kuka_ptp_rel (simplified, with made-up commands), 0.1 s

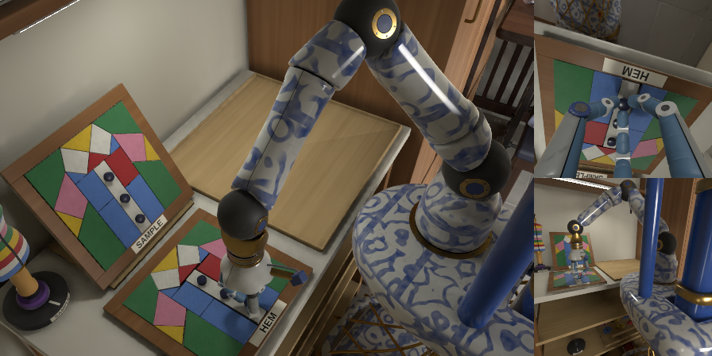R joints -23 38 50 111 -38 49 9, 260 377 47, 0 -1 -100, 9 100 -1, 15, tips 0 -14 146, 14 8 146, -14 8 147. Torso joints 527. Base. Camera -59 680 845, 46 -51 -73, -75 -66 -1

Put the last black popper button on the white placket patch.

PTP_REL {A1 -0.14, A2 0.10, A3 -0.06, A4 -0.07, A5 -0.05, A6 -0.02, A7 0.10}
GRIP(0.3)
